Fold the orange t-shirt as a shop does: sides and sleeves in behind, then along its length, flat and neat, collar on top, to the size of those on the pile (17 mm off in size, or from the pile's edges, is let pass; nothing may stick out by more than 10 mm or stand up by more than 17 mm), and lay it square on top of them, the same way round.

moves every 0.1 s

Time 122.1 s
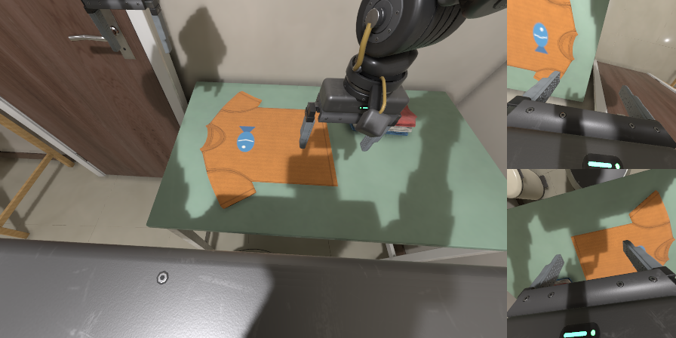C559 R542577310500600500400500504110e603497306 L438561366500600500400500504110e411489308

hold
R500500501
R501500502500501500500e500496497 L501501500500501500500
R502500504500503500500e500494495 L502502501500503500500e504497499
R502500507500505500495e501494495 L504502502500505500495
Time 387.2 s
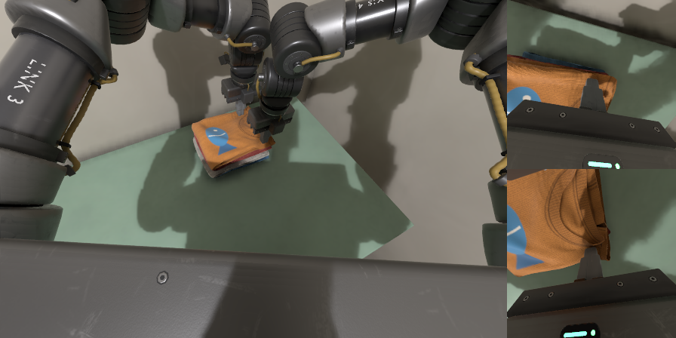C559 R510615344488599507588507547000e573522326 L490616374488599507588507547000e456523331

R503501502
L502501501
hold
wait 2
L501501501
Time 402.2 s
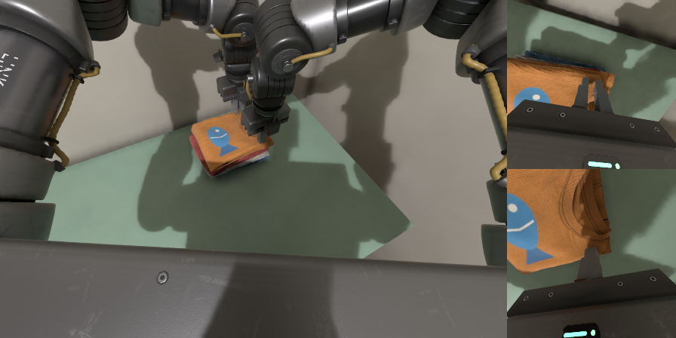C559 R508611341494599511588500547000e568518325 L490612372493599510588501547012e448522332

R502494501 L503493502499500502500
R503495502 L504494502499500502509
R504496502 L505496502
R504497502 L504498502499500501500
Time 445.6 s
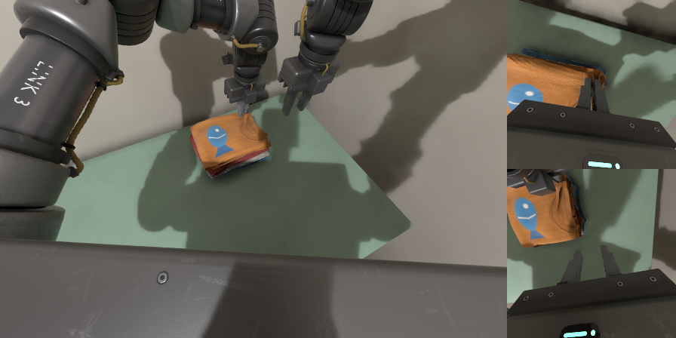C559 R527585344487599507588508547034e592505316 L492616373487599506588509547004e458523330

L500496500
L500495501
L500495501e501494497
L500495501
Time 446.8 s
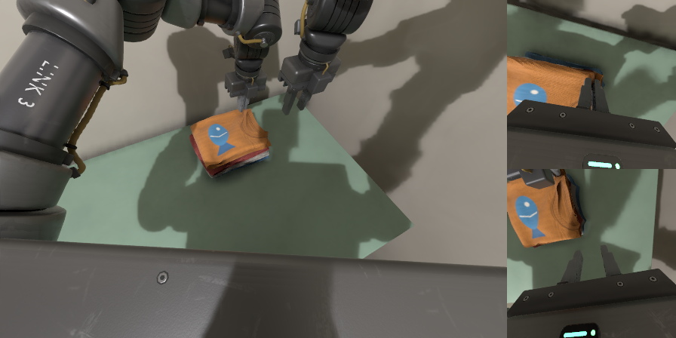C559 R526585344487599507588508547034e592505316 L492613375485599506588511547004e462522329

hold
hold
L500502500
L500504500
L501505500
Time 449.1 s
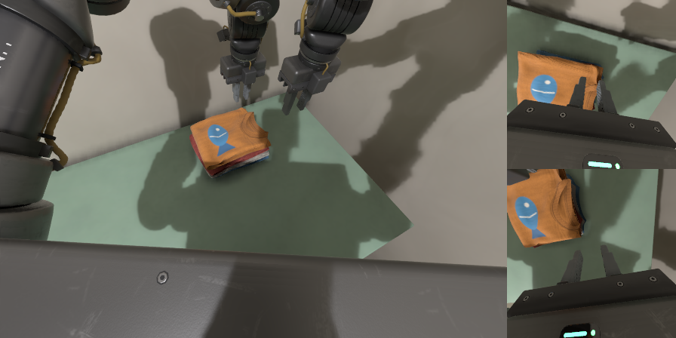C559 R526585344487599507588508547034e592505316 L492601373488599508588507547021e455512326

L488481483500500498500
L486487482501500498505
L484491481501500498500
L484493481501500498500
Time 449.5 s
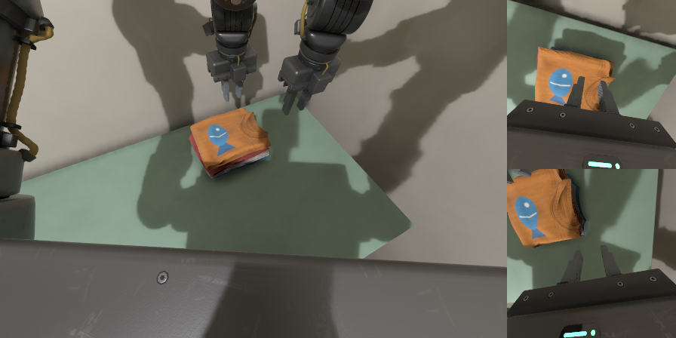C559 R526585344487599507588508547034e592505316 L486593365491599510588503547026e443505325

L484495481500500498500e473489495
L484496482500500498503
L486497484
L488499487500500499500
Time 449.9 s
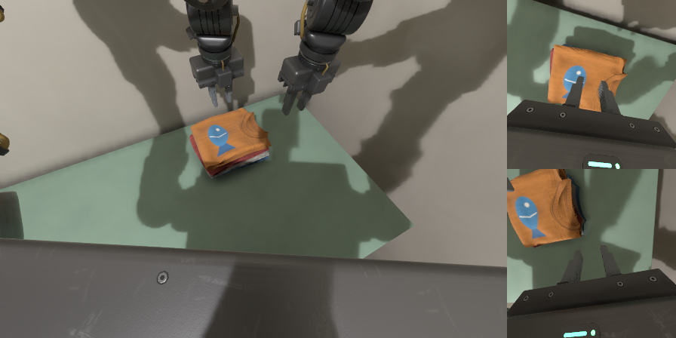C559 R527585344487599507588508547034e592505316 L479591358494599511588501547029e432501323

L491500490
L495500494
L498499497500500500500
hold
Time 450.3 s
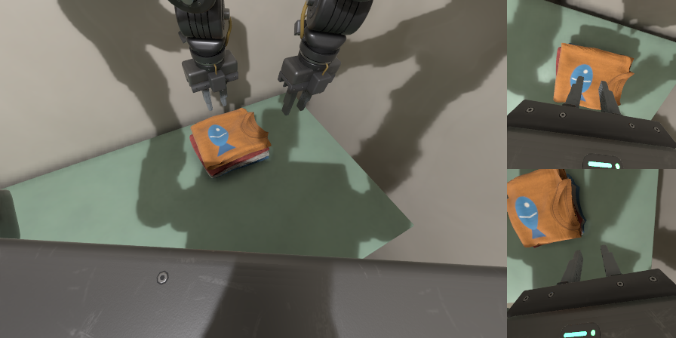C559 R527585344487599507588508547034e592505316 L477591355494599511588500547029e429501322

hold
hold
L499501499
L497503497
L496505494
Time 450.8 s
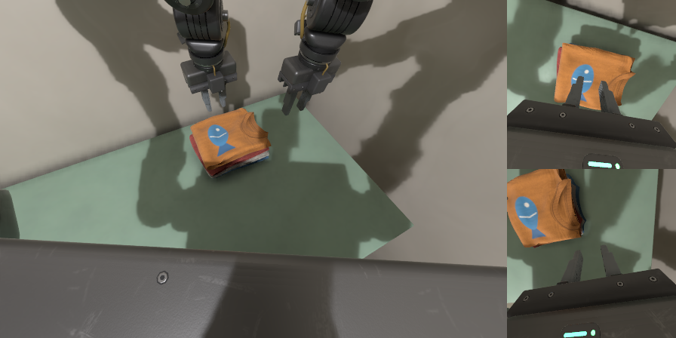C559 R526585344487599507588508547034e592505316 L476592354494599511588500547029e428501322

L494506492500500500496
L493508490
L491510489500500500492
L491512488
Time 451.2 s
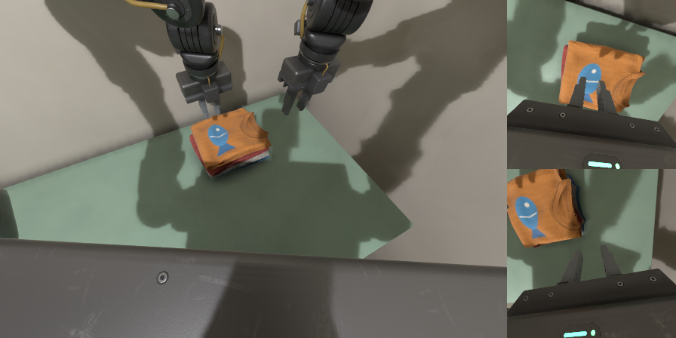C559 R526585344487599507588508547034e592505316 L474595350494599511588500547021e424502322

L491513488500500500496
L491515488
L492516488
L493517489
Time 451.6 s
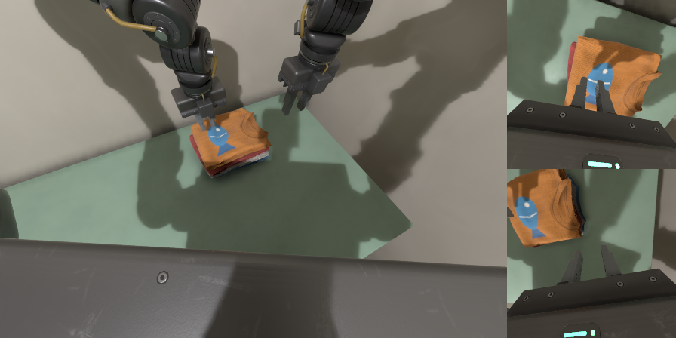C559 R527585344487599507588508547034e592505316 L470601345494599511588500547017e420506323

L495518491500500500497
L496518492
L497518494
L498516496e502507504
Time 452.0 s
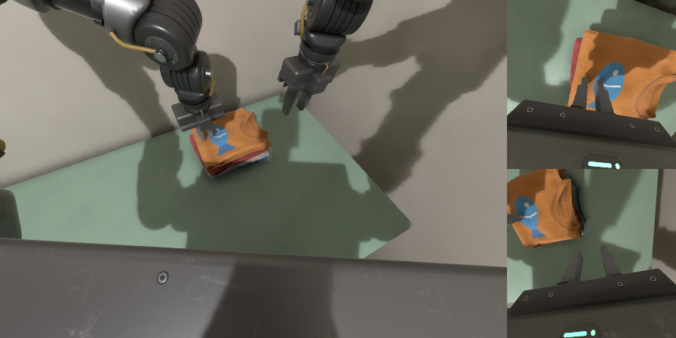C559 R527585344487599507588508547034e592505316 L468610342494599511588500547014e419511325

L499513498
L500510499
L500508499
L500506500
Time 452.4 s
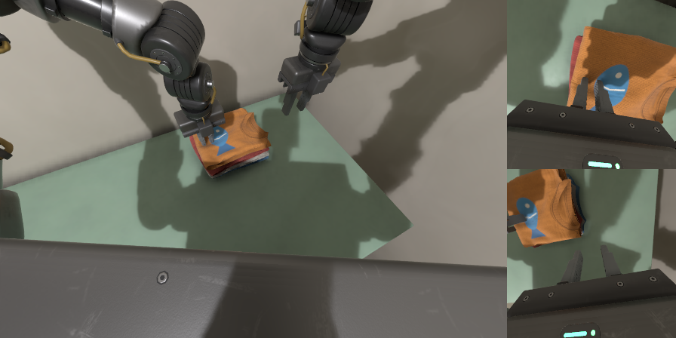C559 R526585344487599507588508547034e592505316 L468614341494599511588500547014e420513327

L500504500
L500503500
hold
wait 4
L500499500
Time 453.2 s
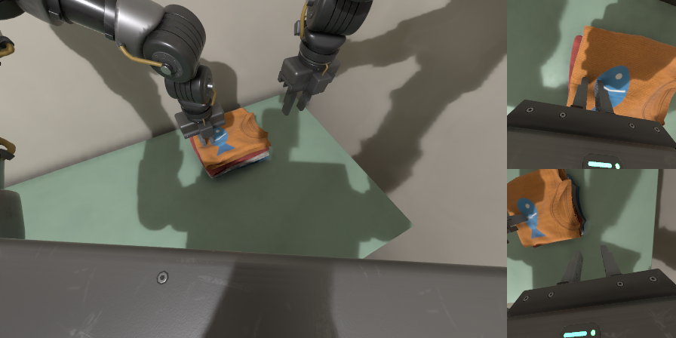C559 R526585344487599507588508547034e592505316 L468615341494599511588500547014e420514327

L500496500
L500492500
L500488500
L500484500
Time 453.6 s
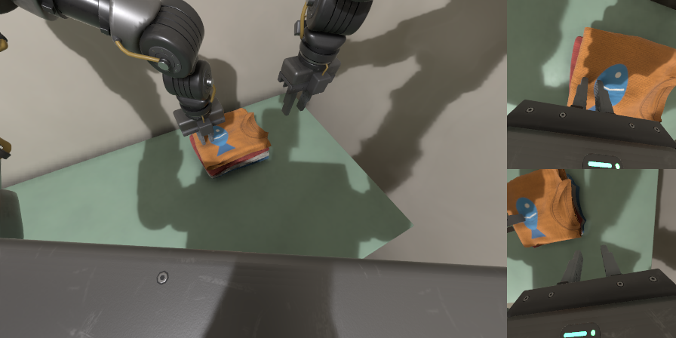C559 R526585344487599507588508547034e592505316 L468612341494599511588500547014e420512326

L500481499500500500506
L500478500
L501475501500500500510
L502474504
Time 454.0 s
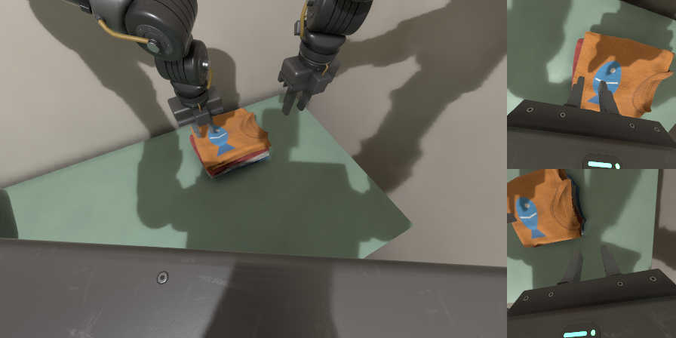C559 R527585344487599507588508547034e592505316 L468603342494599511588500547028e418506323

L504472507500500500508
L506472509e505482490
L507473510500500500508e508482490
L508474511
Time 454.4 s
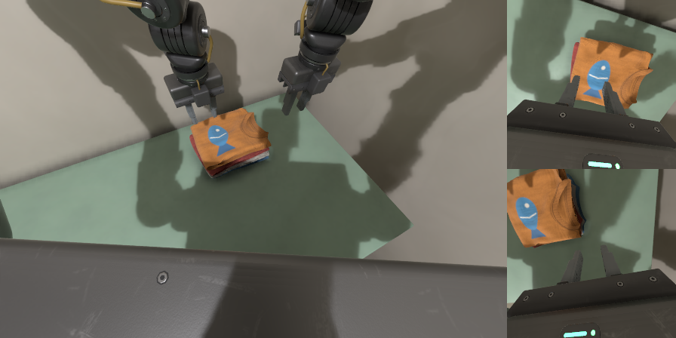C559 R527585344487599507588508547034e592505316 L470592345495599511588500547044e420499319

L508475512500500500506
L508477512
L509479512500500500505
L510482512
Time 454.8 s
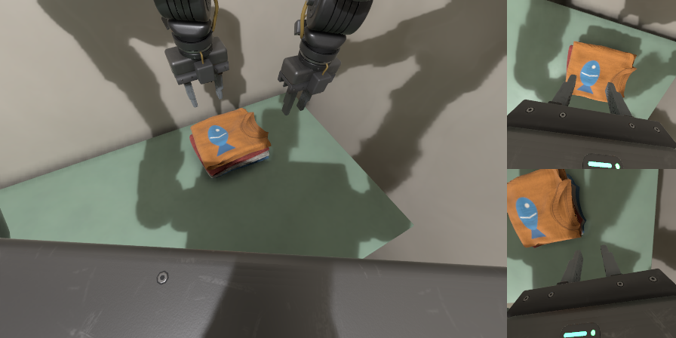C559 R527585344487599507588508547034e592505316 L473583349495599511588500547055e424494317

L510485511500500500504
L509488510
L507490508
L504493505
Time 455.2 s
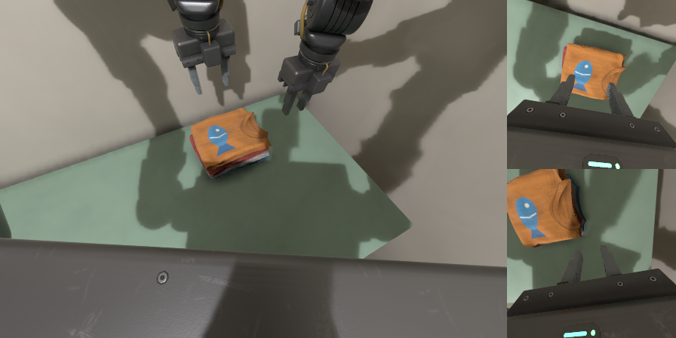C559 R526585344487599507588508547034e592505316 L477576354495599510588500547059e429492316

L502496504
L501498502
hold
hold
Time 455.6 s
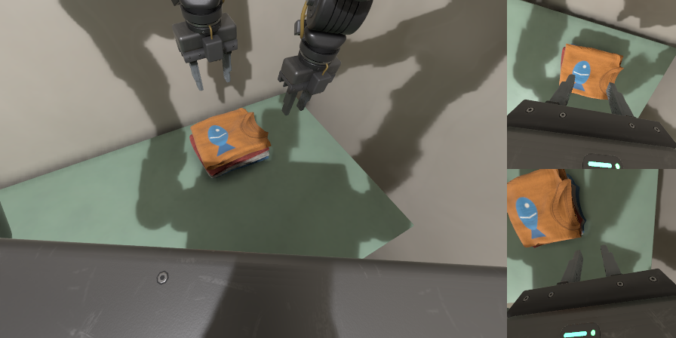C559 R526585344487599507588508547034e592505316 L478575355495599511588500547059e430492316

hold
hold
hold
hold
